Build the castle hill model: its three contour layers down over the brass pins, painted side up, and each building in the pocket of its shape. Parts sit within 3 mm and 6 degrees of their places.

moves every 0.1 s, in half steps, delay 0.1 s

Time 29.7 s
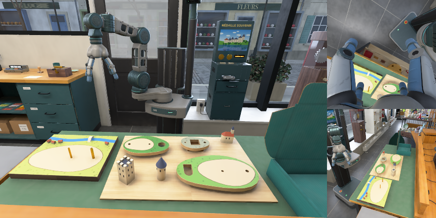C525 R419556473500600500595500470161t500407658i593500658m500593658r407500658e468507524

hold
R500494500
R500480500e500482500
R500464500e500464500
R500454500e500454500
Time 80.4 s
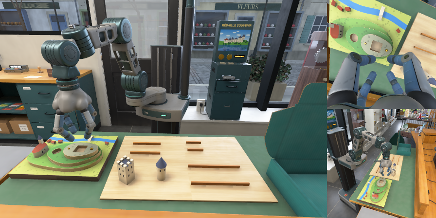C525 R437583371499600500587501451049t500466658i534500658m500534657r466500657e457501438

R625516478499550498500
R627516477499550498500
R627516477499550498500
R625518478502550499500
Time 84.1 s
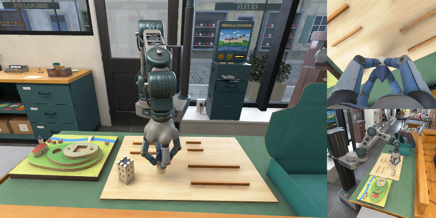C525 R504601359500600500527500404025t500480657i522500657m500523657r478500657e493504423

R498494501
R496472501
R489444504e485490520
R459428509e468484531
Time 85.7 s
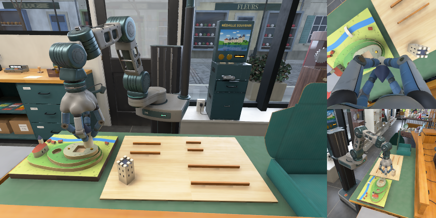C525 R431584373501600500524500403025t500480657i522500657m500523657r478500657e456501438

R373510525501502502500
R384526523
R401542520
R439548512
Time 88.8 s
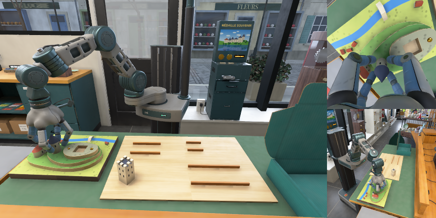C525 R401601380500600500522500403048t500467657i533500658m500534657r467500657e440509434

R502444499
R506412498
R517394494500502500500
R546402485500508500500
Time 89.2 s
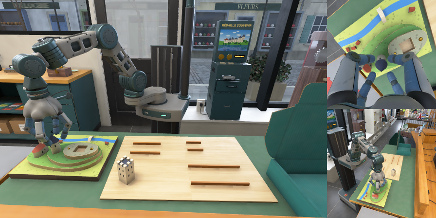C525 R401587380500600500522500402053t500464657i536500658m500535657r464500657e444506437

R579426476500516500500
R605468468502528499500
R615506465502538499500
R617528464501542497500
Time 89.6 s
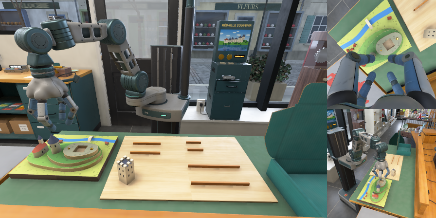C525 R416575375499600500510500401053t500464657i536500658m500535657r464500657e452502438

R617534464499544498500
R617536464500544500500
R617536464500544500500
R615536465500542500500
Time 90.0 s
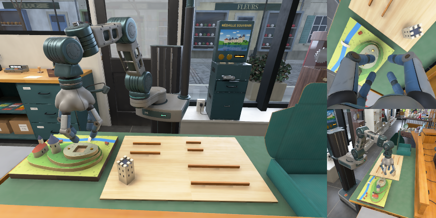C525 R441581367500600500478500402053t500464657i536500658m500536657r464500657e464501434

R613536465499542498500
R603532468499534498500
R586528474498522501500
R561520482498512501500
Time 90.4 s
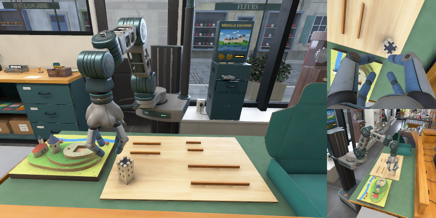C525 R467590359500600501449501414053t500464657i536500658m500536657r464500657e478503426

R542514488
R521506493
hold
hold
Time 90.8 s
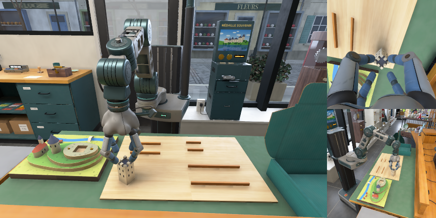C525 R474592357499600500446500416053t500464657i536500658m500536657r464500657e481503425

R500500500
hold
R500500500
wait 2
R500520500
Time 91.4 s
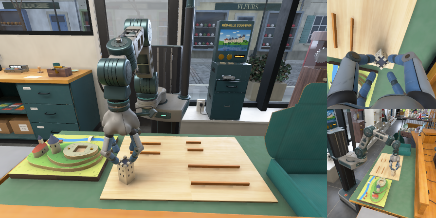C525 R474592357500600500446500416053t500464657i536500658m500536657r464500657e481503425

R500540500
R500552500
R500552500t500505500i494500500m500495500r506500500
R501542502t500511500i488500500m500489500r512500500
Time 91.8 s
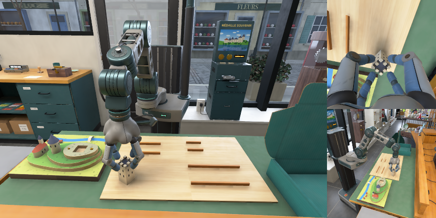C525 R474601357500600500446500416053t500464657i536500658m500535657r464500657e480505422

R501526502t500511500i488500500m500489500r512500500
R500512500t500502500i498500499m500499500r502500499
Rt500504497i490500495m500490495r510500495
Rt500514492i476500487m500476487r525500486
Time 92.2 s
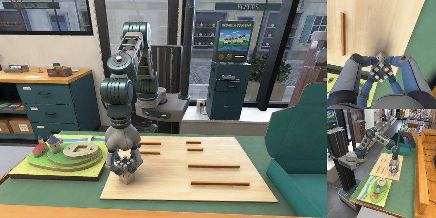C525 R474606357500600500446500416038t500472657i528500657m500528657r472500657e480506420

Rt500523487i464500478m500464478r536500478
Rt500521489i466500480m500466480
hold
R500498500r534500480
R498486501
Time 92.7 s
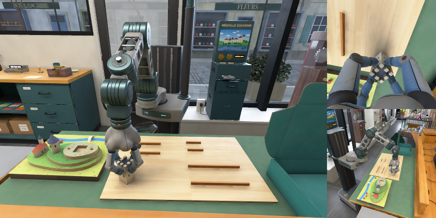C525 R474606357500600500446500416034t500474655i526500656m500526656r474500656e480506420

R498472501
R500462500
R501462502
R500474500
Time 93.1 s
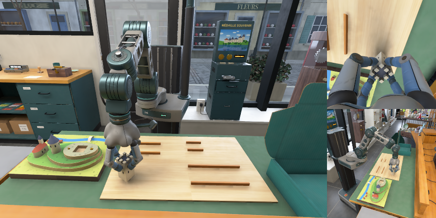C525 R474600357500600500446500416034t500474655i526500656m500526656r474500656e481504423

R500490500
hold
hold
R493474504
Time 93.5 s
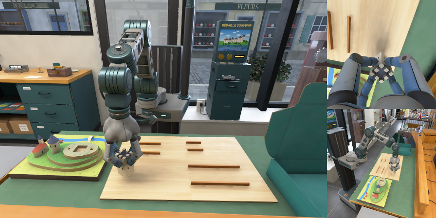C525 R474598357500600500446500416034t500474655i526500656m500526656r474500656e481504423

R478448509500498500500
R443444525500486500500
R407456539502474499500
R386474550502464499500
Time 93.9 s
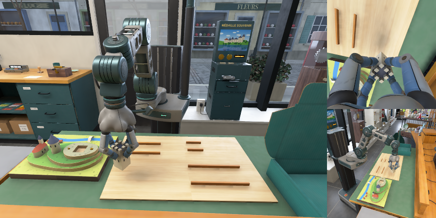C525 R469590359499600500450499413034t500474655i526500656m500526656r474500656e478502428

R382488551500458500500
R385496553500456500500
R386498550500456500500
R400502543502466499500
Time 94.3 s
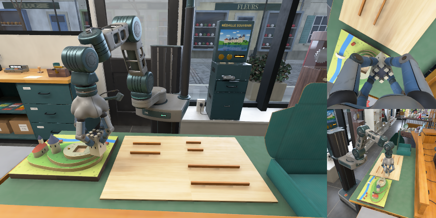C525 R442586371500600500481500402034t500474655i526500656m500526656r474500656e463500437

R421506534502476499500
R447512524501486502500
R465514516
R484510508
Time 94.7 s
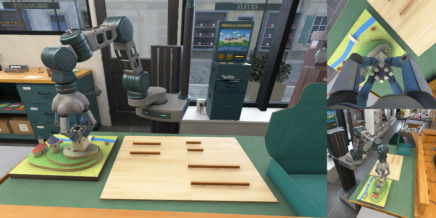C525 R427587378501600500497500400034t500474655i526500656m500526656r474500656e458500439

hold
hold
hold
hold
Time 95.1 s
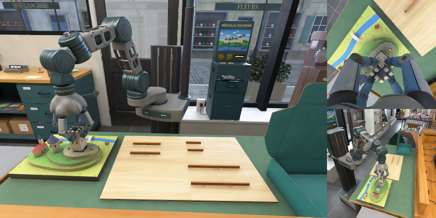C525 R425589379500600500497500400034t500474655i526500656m500526656r474500656e457500439

R500502500
R500506500
R500510500
R500514500
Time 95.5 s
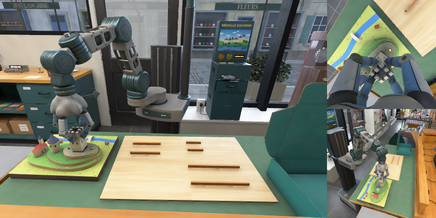C525 R425590379500600500497500400034t500474655i526500656m500526656r474500656e457501439

R503516501t500519491m499466480
R503516501
R500516500
R500512500
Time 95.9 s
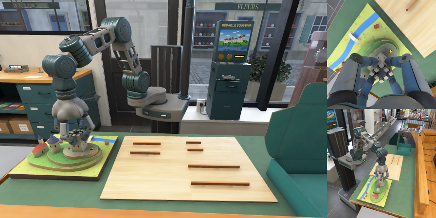C525 R425594379500600500497500400034t500474655i526500656m500526656r474500656e456501438

R500506500
hold
Rm499466479
hold
Rt500515494i474500486m499474486r527500486
Rt500505498i491500496m500491496r510500496
R500500500t500499500i501500500m500501500r499500500
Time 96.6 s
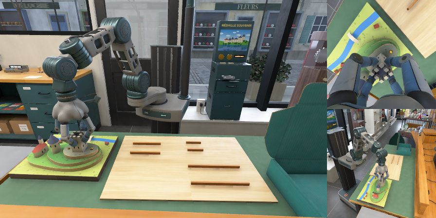C525 R425594379500600500497500400034t500473656i526500656m500526656r473500656e456501438

Rt500497500i503500500m500503500r497500500
hold
hold
hold
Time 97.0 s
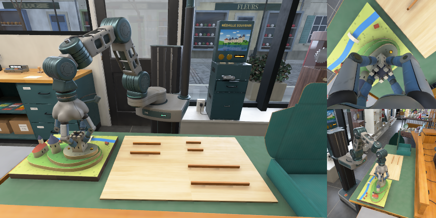C525 R425594379500600500497500400040t500470656i529500656m500529656r470500656e456501438

hold
R500472500
R500440500t500494500i507500500m500507500r494500500e501492521
R501408504t500480501i520500501m500520501r480500501e505488528
R504394511t500468502i532500501m500532501r469500501
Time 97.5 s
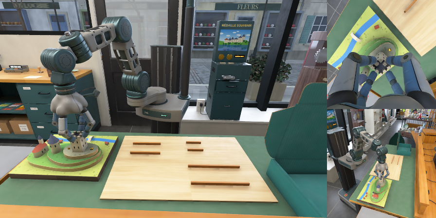C525 R425586379499600500497500400046t500467656i532500656m500532656r468500656e456500440

R520398536t500473501i529500501m500529501r471500501
R536414564t500483500
R544434584
R545452586
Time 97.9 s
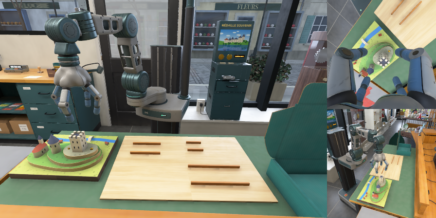C525 R432564391499600499497499400108t500436657i563500658m500563658r437500658e464495456

R536470566
R523482543i501500500
R511494520
hold
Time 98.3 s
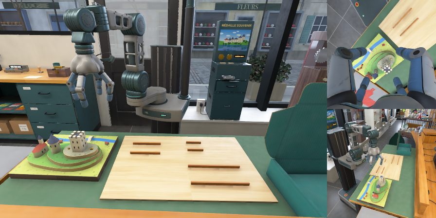C525 R437560401499600499497499400109t500436657i564500658m500564657r436500658e468495466

R501500502
hold
hold
hold
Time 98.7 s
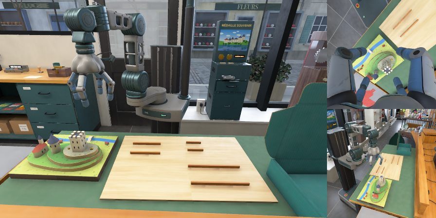C525 R437560401500600500497500400109t500436657i564500658m500564657r436500658e468495466

hold
hold
hold
hold
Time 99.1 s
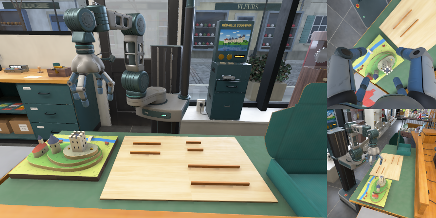C525 R437560401500600500497500400109t500436657i564500658m500564657r436500658e468495466

hold
hold
hold
hold
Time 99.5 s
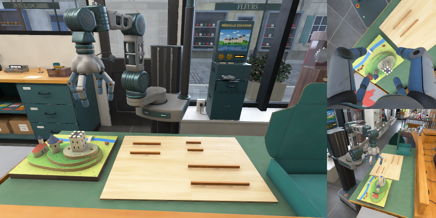C525 R437560401500600500497500400109t500436657i564500658m500564657r436500658e468495466

done
